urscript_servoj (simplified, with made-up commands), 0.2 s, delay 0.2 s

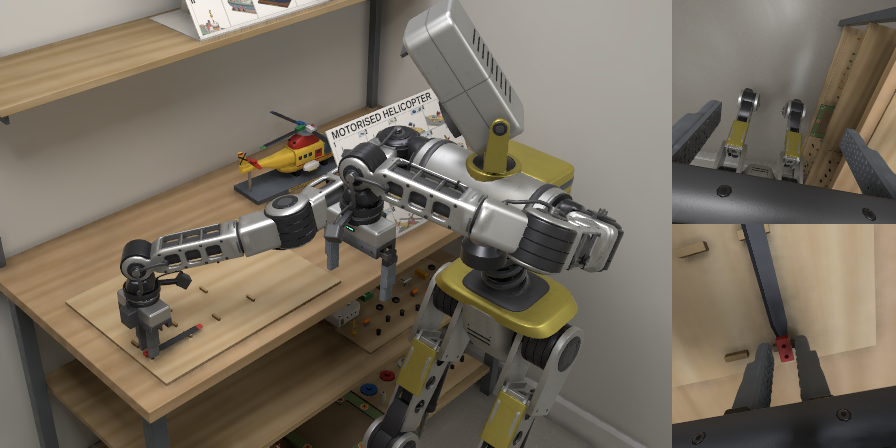R joints 84 -3 102 43 86 77 140, 573 -393 32, 0 0 -100, 1 100 0, 21. L joints 119 13 -90 85 117 -98 74, 403 2 322, 0 0 -100, 0 -100 0, 110. Torso joints 384. Base. Camera 1305 817 1200, -61 -59 -54, -70 71 2
right: servoj([1.4632, -0.0548, 1.7730, 0.7582, 1.4924, 1.3490, 2.4472])
right: rq_move(206)
left: servoj([2.0702, 0.2272, -1.5708, 1.4867, 2.0496, -1.7178, 1.2962])
left: rq_move(0)
set_torso([0.384])
set_base([0.000, 0.000, 0.0000])

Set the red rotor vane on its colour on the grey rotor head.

right: servoj([1.4556, -0.0516, 1.7751, 0.7509, 1.4949, 1.3417, 2.4504])
